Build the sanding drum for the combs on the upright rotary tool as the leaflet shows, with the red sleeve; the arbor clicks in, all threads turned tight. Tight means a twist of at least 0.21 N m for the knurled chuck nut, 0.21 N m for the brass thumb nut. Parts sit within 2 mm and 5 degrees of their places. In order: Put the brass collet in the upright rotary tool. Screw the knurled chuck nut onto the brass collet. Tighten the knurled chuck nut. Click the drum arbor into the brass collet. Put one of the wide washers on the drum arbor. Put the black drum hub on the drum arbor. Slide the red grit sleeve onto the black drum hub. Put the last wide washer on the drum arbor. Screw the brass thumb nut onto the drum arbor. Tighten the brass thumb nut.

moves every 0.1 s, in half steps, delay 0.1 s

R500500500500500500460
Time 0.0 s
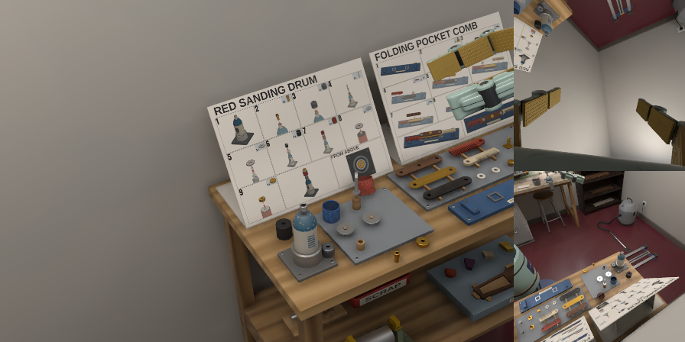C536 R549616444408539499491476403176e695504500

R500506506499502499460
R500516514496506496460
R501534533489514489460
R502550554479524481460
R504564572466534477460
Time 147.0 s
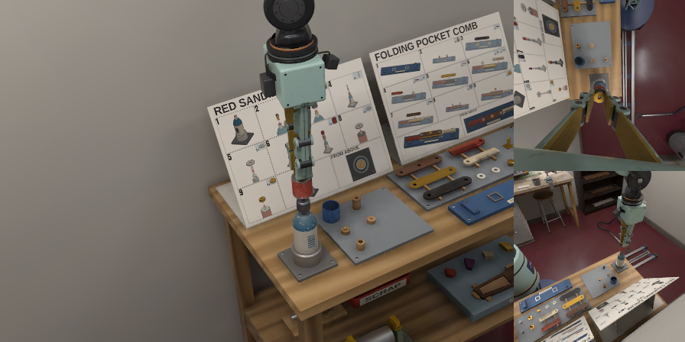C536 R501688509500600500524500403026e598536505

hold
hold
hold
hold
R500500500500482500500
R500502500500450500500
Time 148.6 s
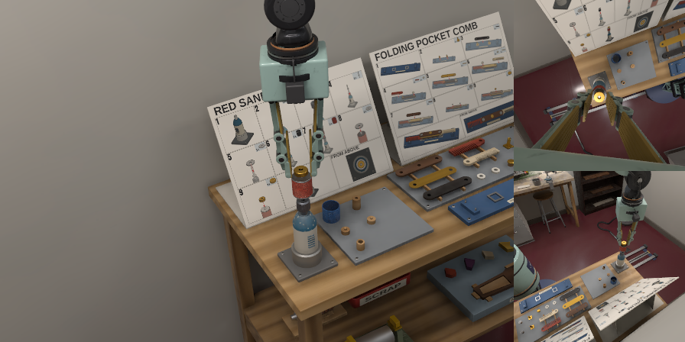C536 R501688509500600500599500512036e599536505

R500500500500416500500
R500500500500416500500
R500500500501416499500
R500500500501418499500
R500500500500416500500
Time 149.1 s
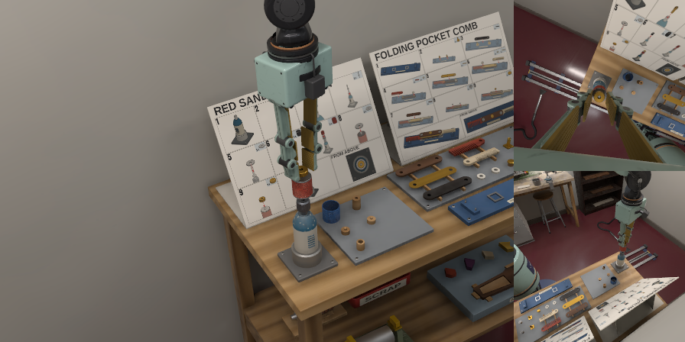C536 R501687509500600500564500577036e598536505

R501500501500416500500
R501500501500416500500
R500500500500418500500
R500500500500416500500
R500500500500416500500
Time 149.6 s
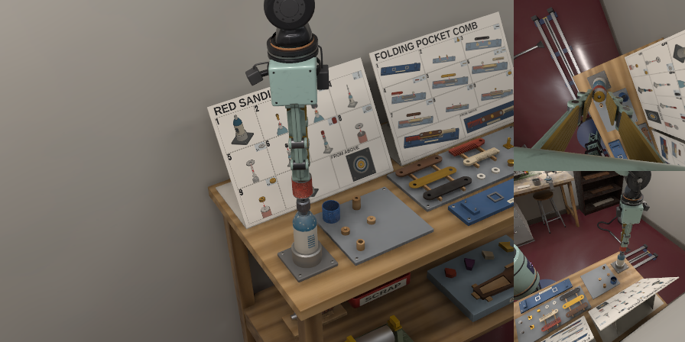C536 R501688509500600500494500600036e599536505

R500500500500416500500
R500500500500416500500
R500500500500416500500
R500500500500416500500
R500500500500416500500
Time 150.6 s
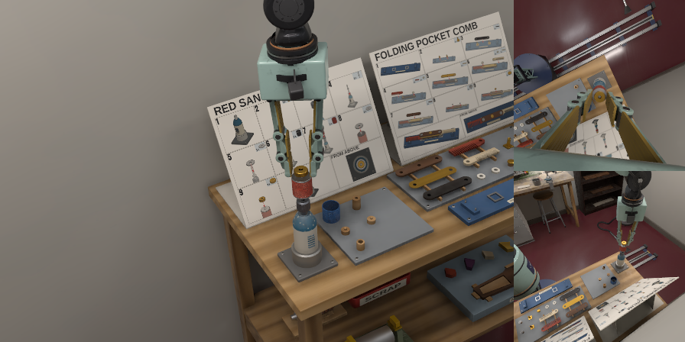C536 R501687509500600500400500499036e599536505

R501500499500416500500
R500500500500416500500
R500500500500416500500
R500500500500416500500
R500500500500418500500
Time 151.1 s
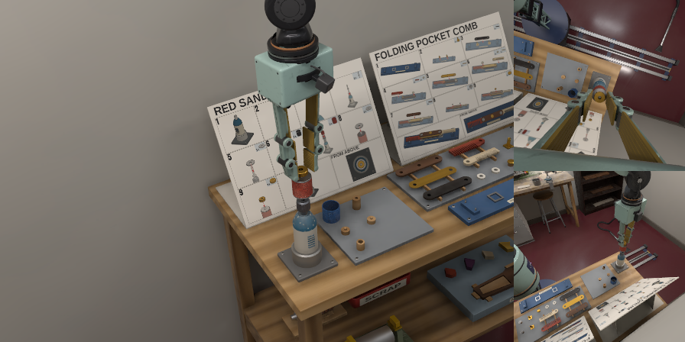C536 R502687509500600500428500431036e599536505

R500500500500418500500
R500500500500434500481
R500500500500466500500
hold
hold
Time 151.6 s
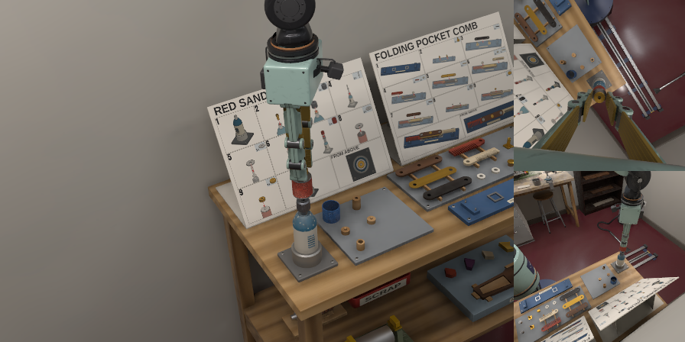C536 R501688509500600500473500404027e599536505

hold
hold
hold
hold
R500500500500534500500
R500500500500568500500
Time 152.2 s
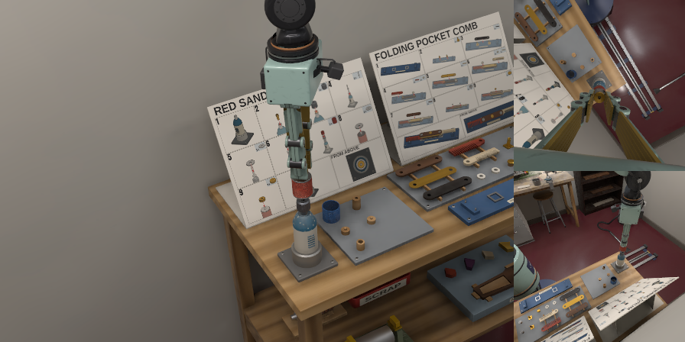C536 R501688509500600500465500406026e599536505

R500500500500584500500
R500500500500584500500
R500500500500584500500
R500498500500584500500
R501498501500582500500
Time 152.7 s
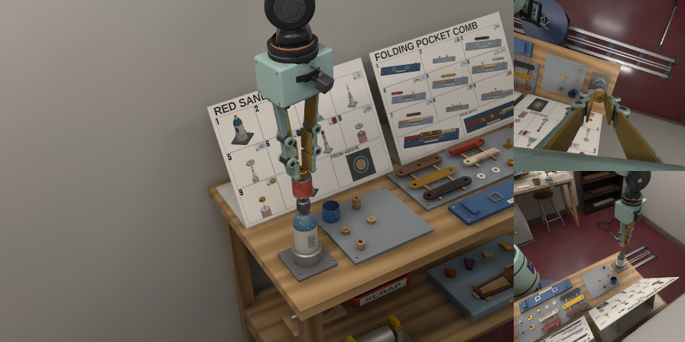C536 R501688509500600500410500456026e599536505

R501498501500584500500
R501498501500584500500
R501498501500584500500
R501498501500584500500
R501498501500584500500
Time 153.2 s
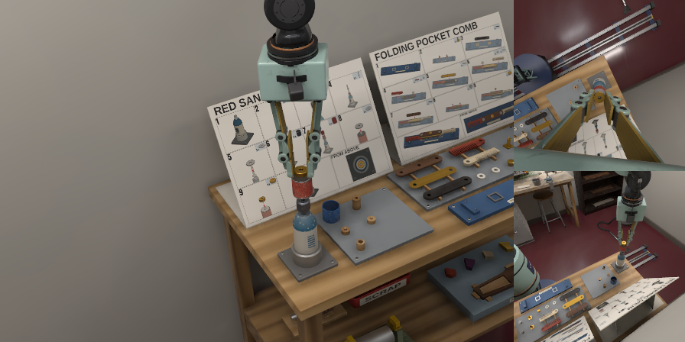C536 R501688509500600500405500530026e598536505

R501498501500584500500
R501498501500584500500
R501498501500584500500
R501498501500584500500
R501498501500584500500
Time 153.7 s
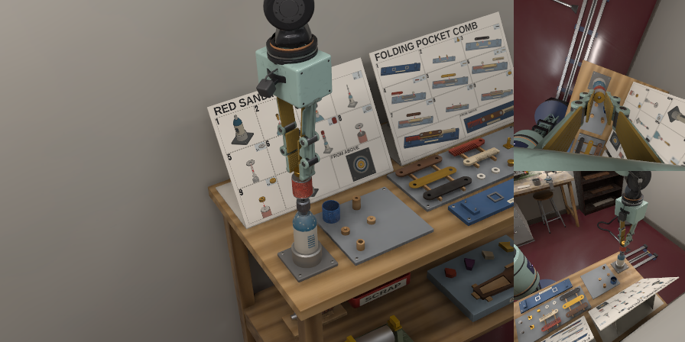C536 R501688509500600500451500587026e598536505

R503498500500584500500
R503498500500584500500
R503498500500584500500
R503498500500584500500
R503498500500584500500
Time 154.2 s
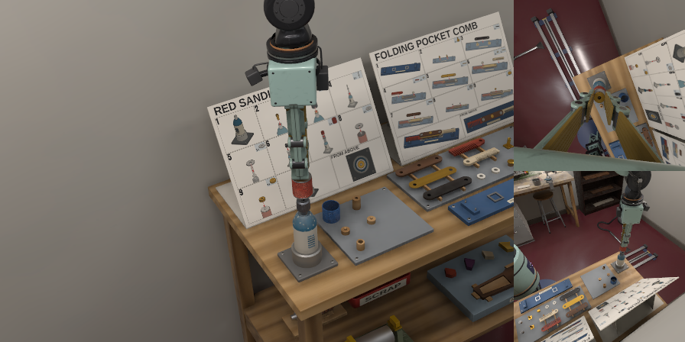C536 R501688509500600500525500597026e598536505

R503498500500584500500
R503498500500584500500
R503498500500584500500
R503498500500584500500
R503498500500584500500
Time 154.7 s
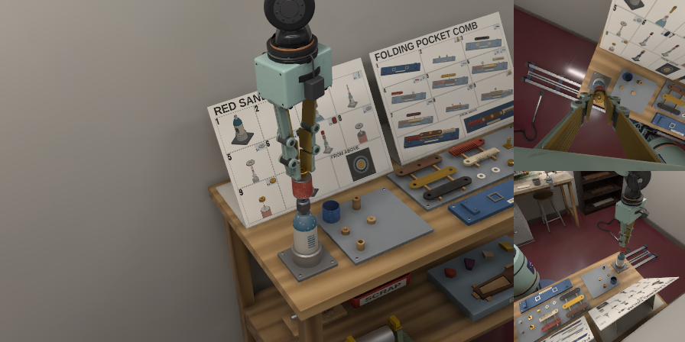C536 R501688509500600501585500553026e598536505

R501498499500584500500
R501498499500584500500
R501498499499584501500
R501498499499584501500
R501498499499584501500
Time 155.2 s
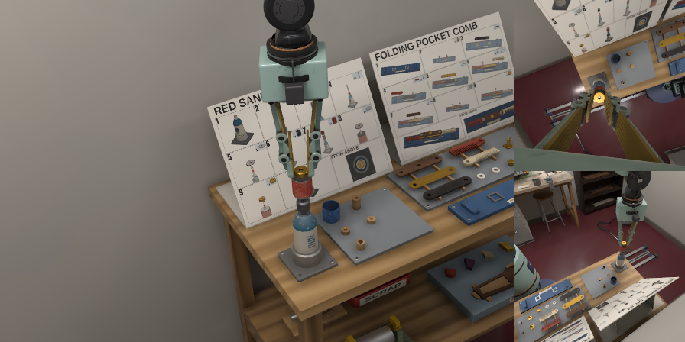C536 R501688509500600500598500480026e598536505

R501498499500584500500
R501498499500584500500
R500498500500584500500
R500498500499582501500
R500498500500582500500
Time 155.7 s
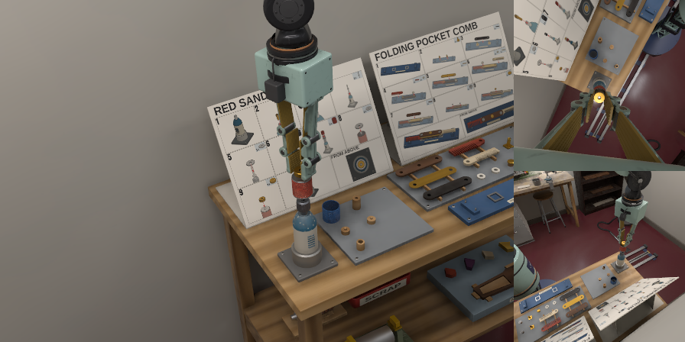C536 R501688509500600500558500419026e598536505

R500498500500578500500
R500498500500550500500
R500496500501520501500
hold
hold
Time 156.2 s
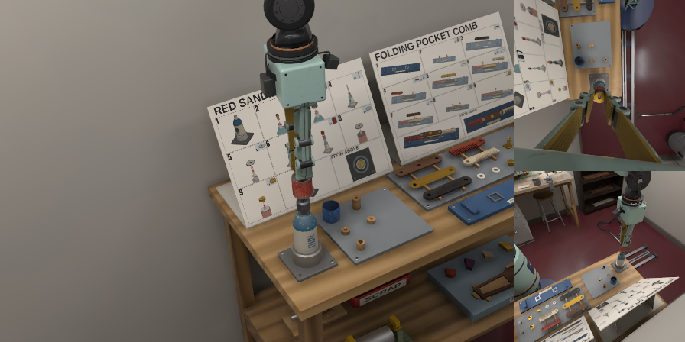C536 R501688509500600500524500403026e598536505

hold
R500496500500500500500
R500496500500500500510
hold
hold
hold
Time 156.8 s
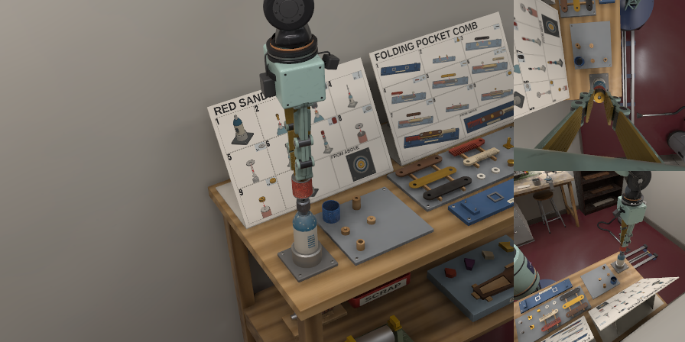C536 R501688509500600500524500403031e598536505

hold
R500502500
R500502500500482500500
R500502500500450500500
R500502500500424500500
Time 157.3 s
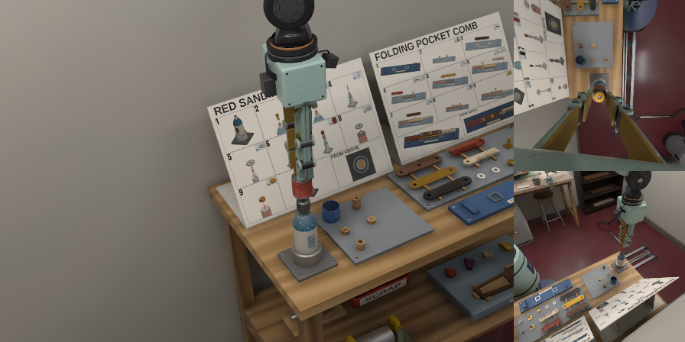C536 R501688509500600500539500408036e598536505

R500502500500416500500
R500502500500416500500
R500500500500416500500
R500500500500416500500
R500500500500416500500
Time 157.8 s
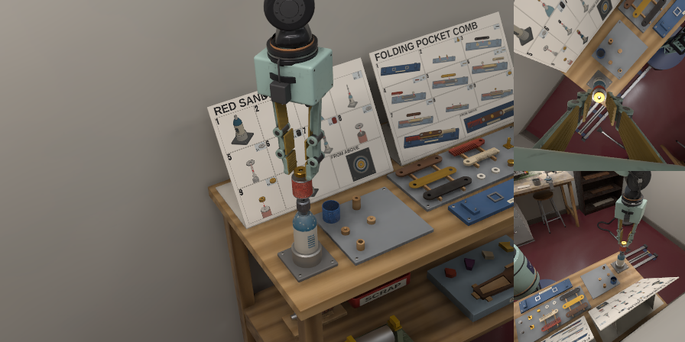C536 R501688509500600500591500460036e598536505

R500500500500416500500
R500500500500416500500
R500500500500416500500
R500500500500416500500
R500500500500416500500
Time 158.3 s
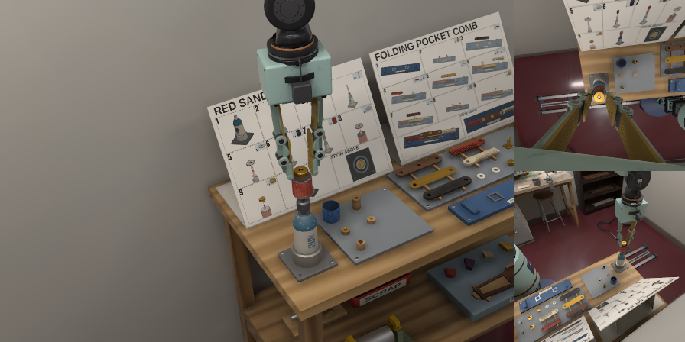C536 R501688509500600500594500534036e598536505

R500500500500416500500
R500500500500418500500
R500500500500418500500
R500500500500416500500
R500500500500416500500
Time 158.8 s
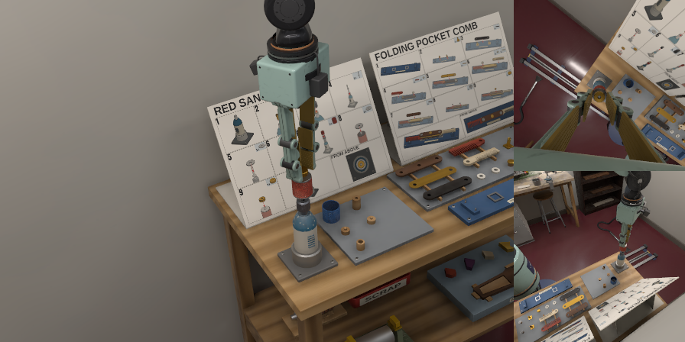C536 R501688509500600500545500589036e598536505

R500500500501416499500
R500500500501416501500
R500500500500416500500
R501498501500418500500
R500500500500416500500
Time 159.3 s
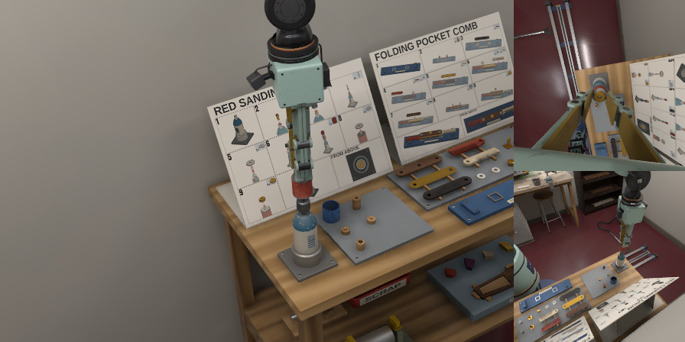C536 R501688509500600500472500596036e598536505

R501500499500416500500
R500500500500416500500
R499500501500416500500
R500500500500416500500
R500500500500416500500
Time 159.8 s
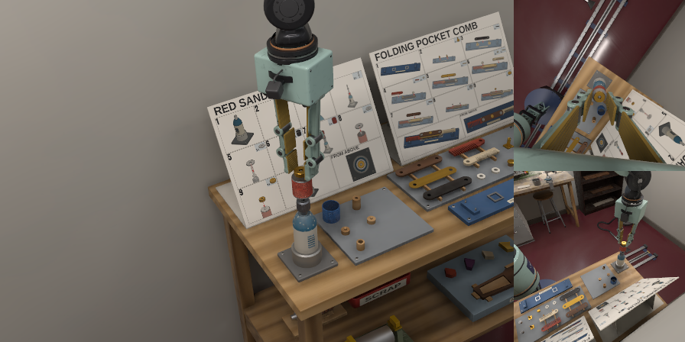C536 R501688509500600500413500550036e598536505

R500500500501416501500
R500500500501418501500
R500500500500418500500
R500500500500416500500
R500500500500416500500
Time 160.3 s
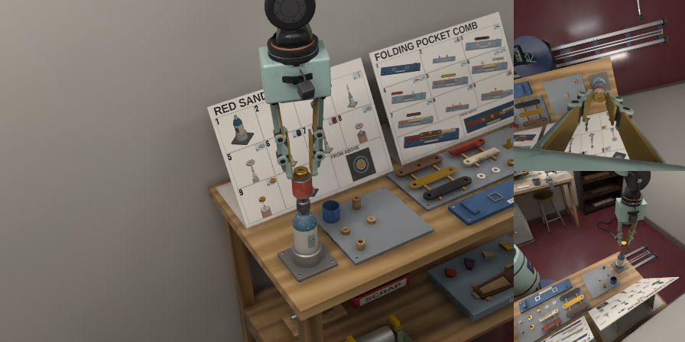C536 R501688509500600500403500477036e598536505

R501500499500416500500
R500500500500416500500
R500500500500416500500
R500500500500416500500
R500500500500416500500
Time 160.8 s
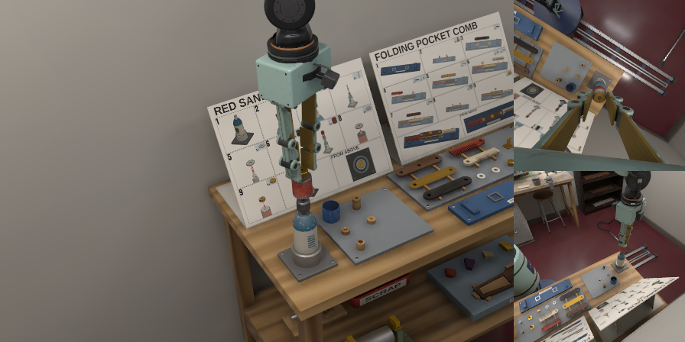C536 R501688509500600500445500416036e599536505

R500500500500434500481
R500500500500468500500
hold
hold
hold
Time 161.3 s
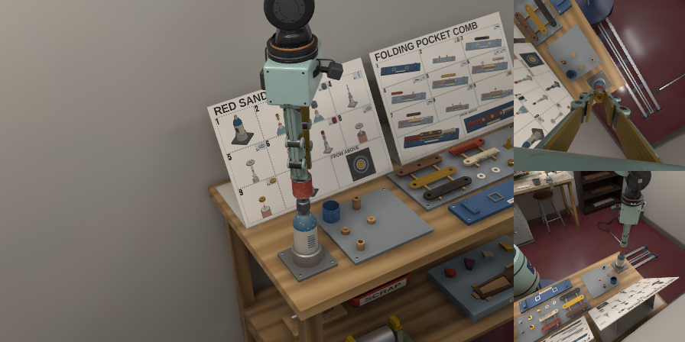C536 R501688509500600500472500404026e598536505

R500500500500500500500
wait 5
R500502500
hold
hold
R500502500500534500500
R500502500500568500500
R500502500500584500500
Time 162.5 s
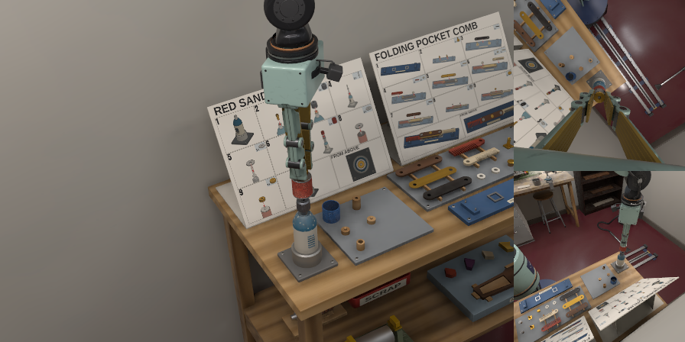C536 R501688509500600500451500413026e598536505

R500502500500584500500
R500502500500584500500
R500502500500584500500
R500502500500584500500
R500502500500584500500
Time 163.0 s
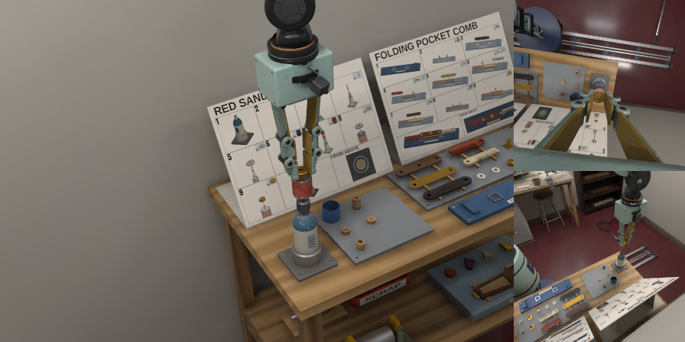C536 R501688509500600500405500470026e599536505

R501502501500584500500
R501502501500584500500
R501500501500584500500
R501500501500584500500
R501500501500584500500
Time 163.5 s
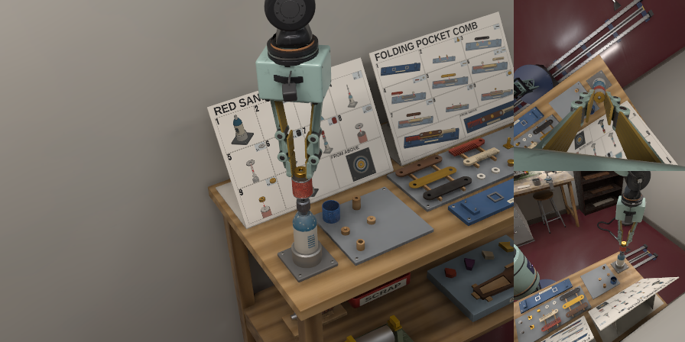C536 R501688509500600500410500544026e599536505

R501500501500584500500
R501500501500584500500
R501500501500584500500
R501500501500584500500
R503500500500584500500
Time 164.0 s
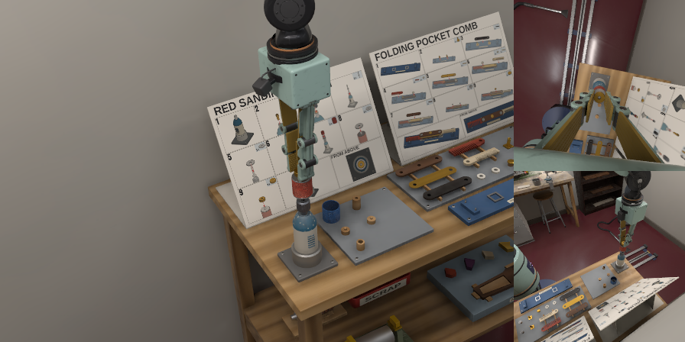C536 R501688509500600500465500594026e598536505

R503500500500584500500
R503500500500584500500
R503500500499584499500
R503500500499584499500
R503500500500584500500
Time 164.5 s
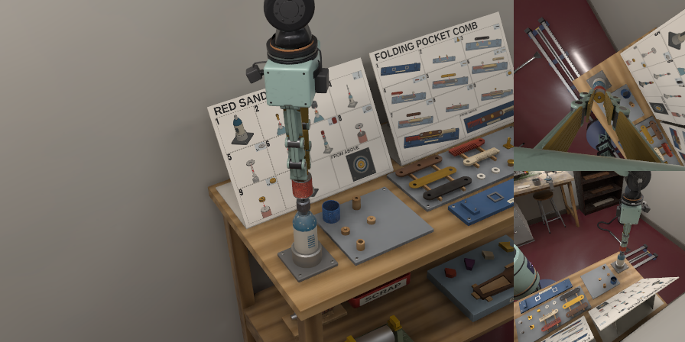C536 R501688509500600500539500592026e598536505

R503500500500584500500
R503500500500584500500
R503500500499584501500
R501500499499584501500
R501500499499584501500
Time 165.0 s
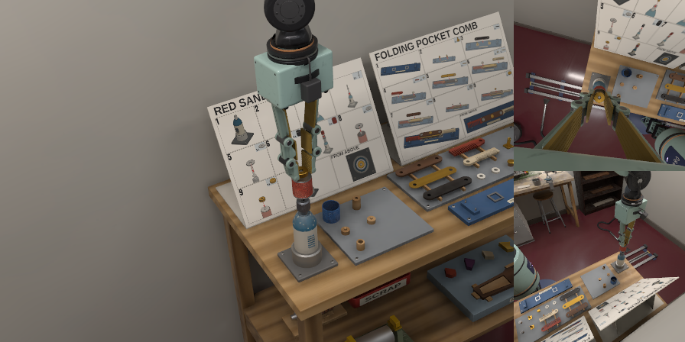C536 R501688509500600501592500540026e598536505

R501500499499584499500
R501500499499584501500
R501500499499582501500
R501500499499582501500
R501500499500584500500
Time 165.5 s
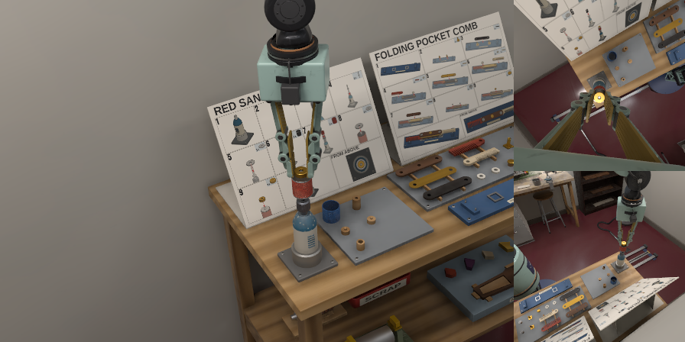C536 R501688509500600500594500466026e598536505

R501500499500584500500
R500500500499584501500
R500500500499584501500
R500500500500584500500
R500500500500578500500
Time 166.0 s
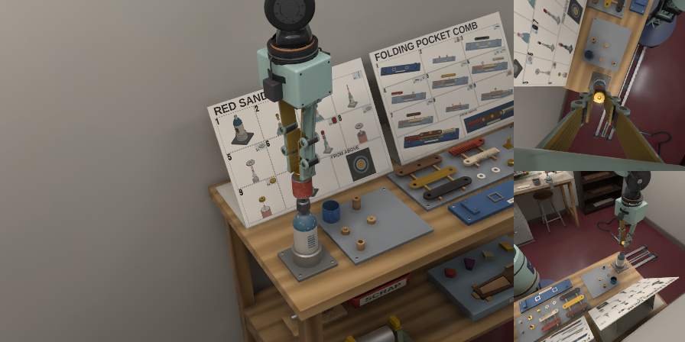C536 R501688509500600500545500411026e598536505

R500500500500550500500
R500500500500520500500
hold
hold
R500500500500500500510
hold
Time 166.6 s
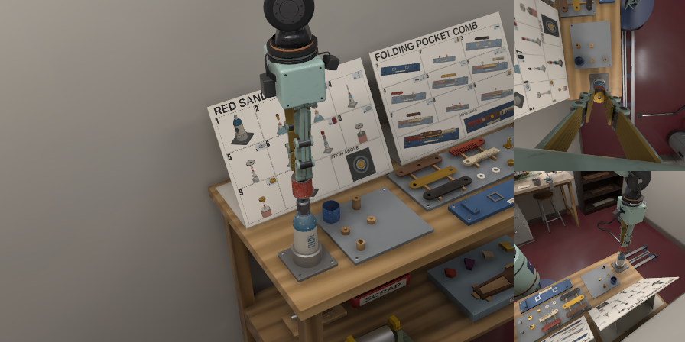C536 R501688509500600500524500403026e598536505

hold
hold
R500500500500494500500
R500500500500466500500
R500502500500434500500
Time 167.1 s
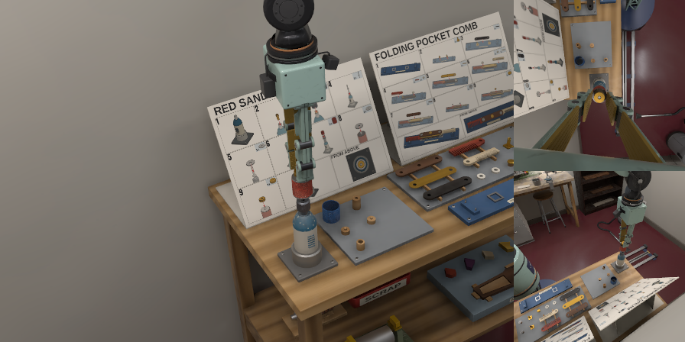C536 R501688509500600500532500405036e598536505

R500502500500418500500
R500500500500414500500
R500500500500416500500
R500500500500416500500
R500500500500416500500
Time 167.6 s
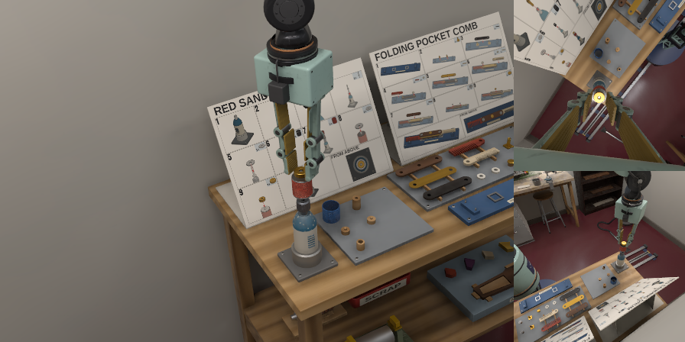C536 R501688509500600500588500453036e598536505

R500500500500414500500
R500500500500416500500
R500500500500416500500
R500500500500416500500
R500500500500416500500
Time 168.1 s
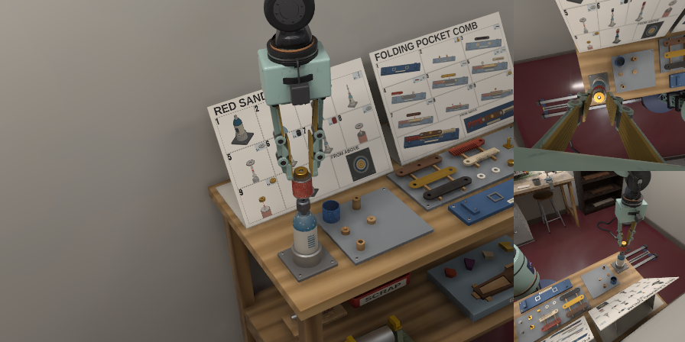C536 R501688509500600500596500527036e598536505

R500500500500416500500
R500500500500416500500
R500500500500416500500
R500500500500414500500
R500500500500414500500
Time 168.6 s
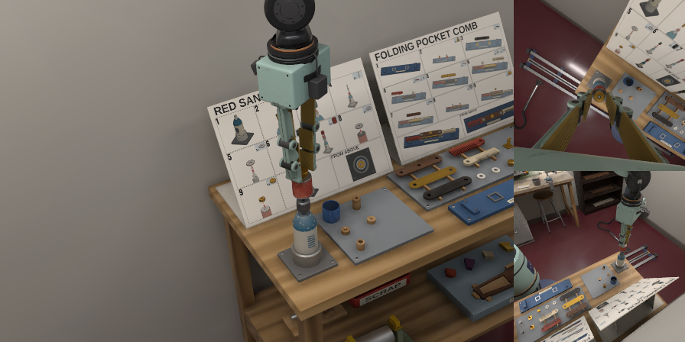C536 R501688509500600500550500586036e598536505

R500500500500416500500
R500500500500416500500
R500500500500416500500
R500500500500416500500
R500500500501416501500
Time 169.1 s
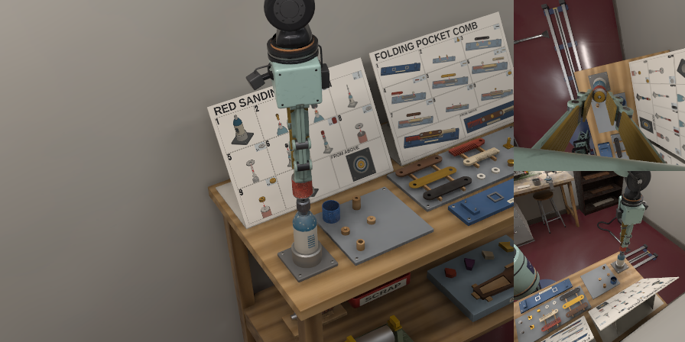C536 R501688509500600500477500597036e598536505

R500500500501416501500
R500500500500422500481
R500500500501450499500
R500500500501480499500
hold
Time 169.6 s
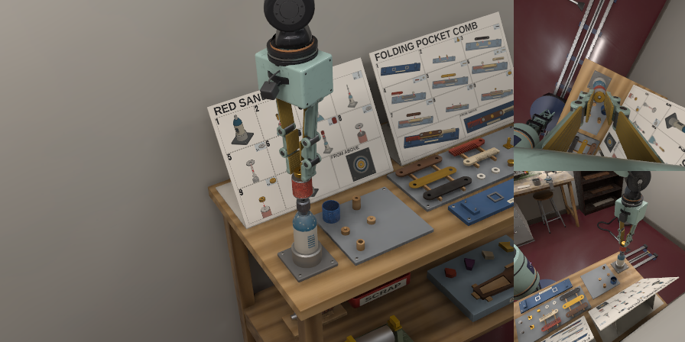C536 R501688509500600500430500572026e598536505

hold
hold
R500500500500534500500
R500498500500568500500
R500498500500584500500
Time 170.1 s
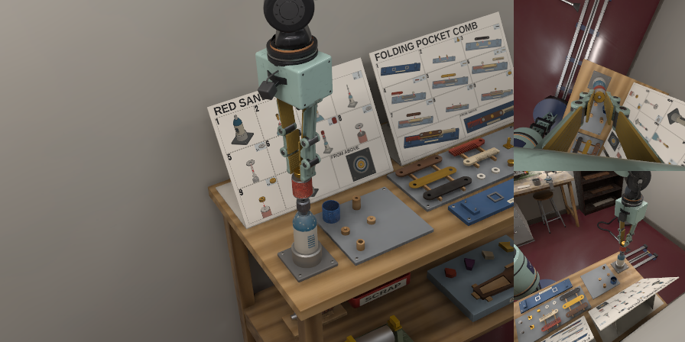C536 R501688509500600500449500586026e598536505

R500498500499584501500
R500498500499584501500
R500498500500584500500
R500498500500584500500
R500498500500584500500
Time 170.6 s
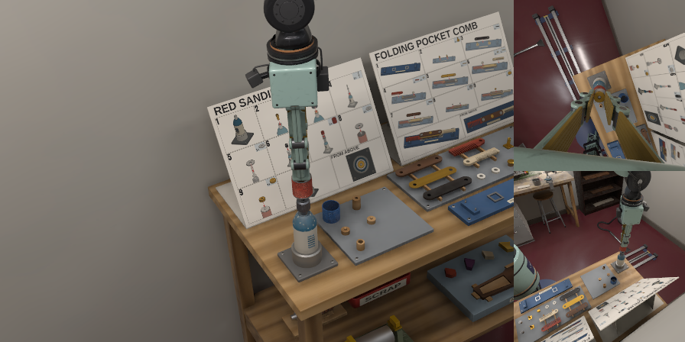C536 R501688509500600500522500598026e598536505

R500498500500584500500
R500498500500584500500
R500498500500584500500
R500498500500584500500
R500498500500586500500
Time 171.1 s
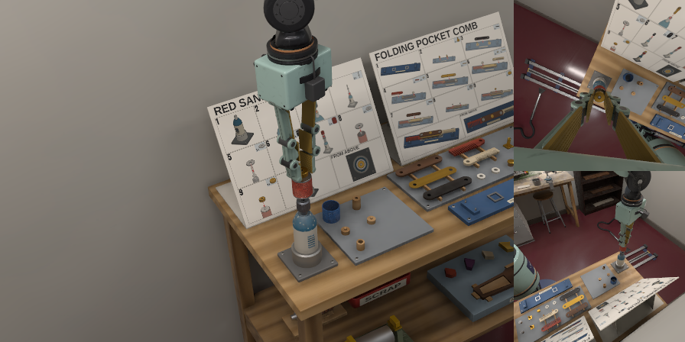C536 R501689509500600500583500556026e598536505

R501498501500584500500
R501498501500584500500
R501498501500584500500
R501498501500586500500
R501498501500586500500
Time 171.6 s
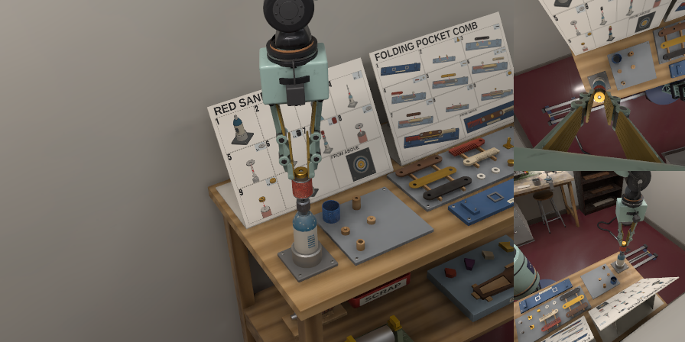C536 R501689509500600500599500484026e598536505

R501498501500578500500
R501498501500550500500
hold
R501498499
hold
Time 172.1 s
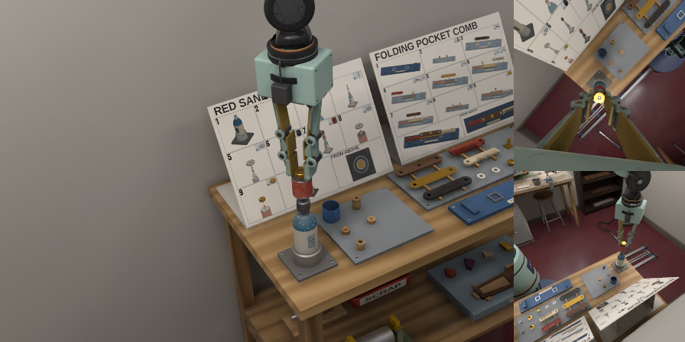C536 R501689509500600500587500450027e598536505

hold
R500498500500502500515
hold
hold
hold
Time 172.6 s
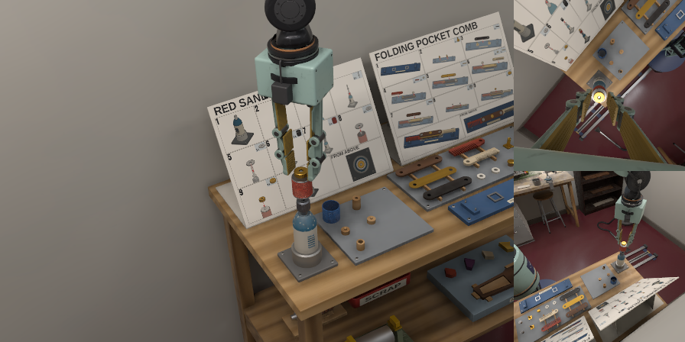C536 R501688509500600500586500449042e598536505

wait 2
R500490500501500501518
R501476499501500504500
R504456499500500514500
R508446500500500525500
R514446500501500533500
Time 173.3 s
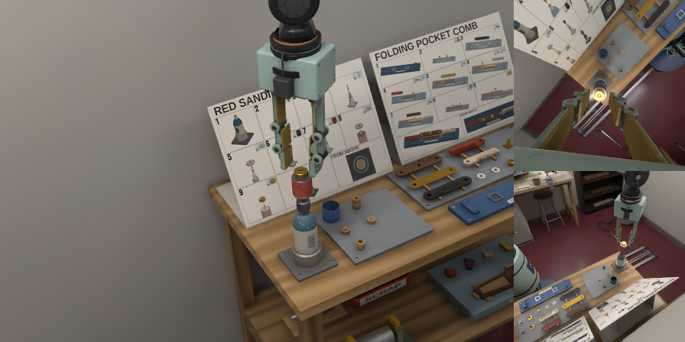C536 R502683509493600500586506449060e607530505

R518456499501500535500
R521464499503500537500
R524468499503500537500
R521474499501500530500
R517484500500500523500
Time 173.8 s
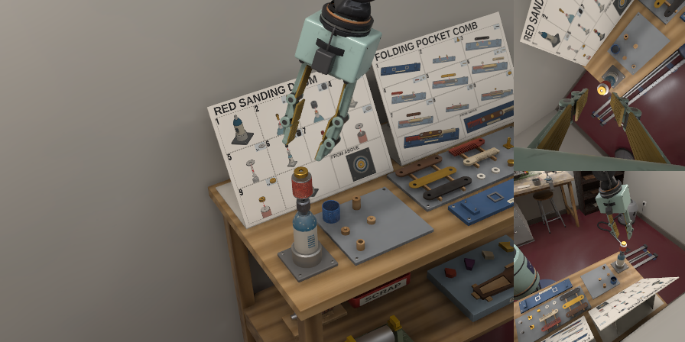C536 R507672508463593502580533450060e630517504

R510492502500500511500
hold
hold
hold
hold
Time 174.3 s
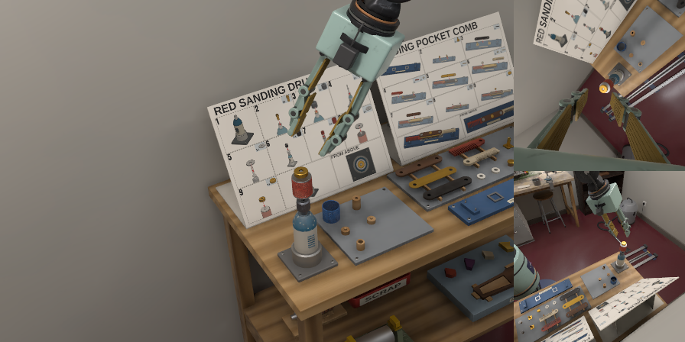C536 R508671509456590502577539450060e634516504

hold
hold
hold
hold
hold
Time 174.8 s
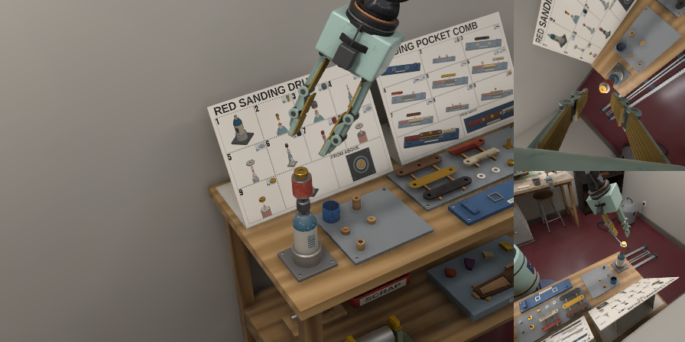C536 R508671509456590502577539450060e633516504

hold
hold
hold
